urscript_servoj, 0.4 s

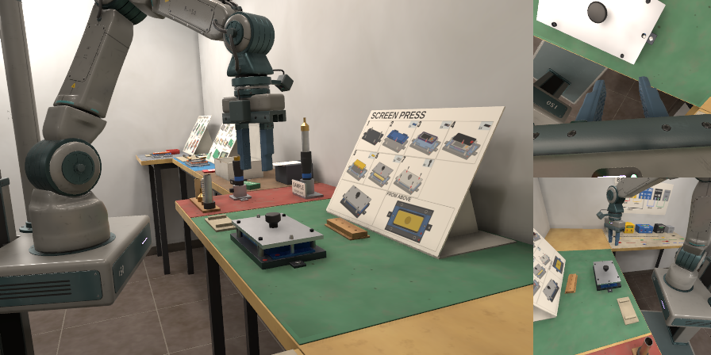R joints -49 23 -79 115 26 63 91, 446 -113 188, 0 0 -100, 74 -67 0, 40. Torso joints 444. Base. Camera 431 -882 283, 4 99 -16, 100 -5 -6
servoj([-0.8476, 0.4048, -1.3777, 1.9991, 0.4462, 1.1068, 1.5847])
rq_move(162)
set_torso([0.444])
set_base([0.000, 0.000, 0.0000])

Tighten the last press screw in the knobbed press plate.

halt
